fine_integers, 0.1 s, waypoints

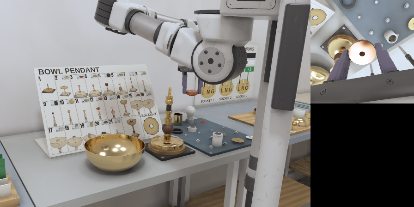R 367 -420 200, 0 0 -100, -91 -42 0, 47. Base. Camera 179 738 425, 27 -93 -23, -96 -28 4
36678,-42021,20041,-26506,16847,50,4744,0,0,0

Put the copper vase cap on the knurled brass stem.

39794,-36366,24800,-26364,16972,138,3745,-1,-1,0
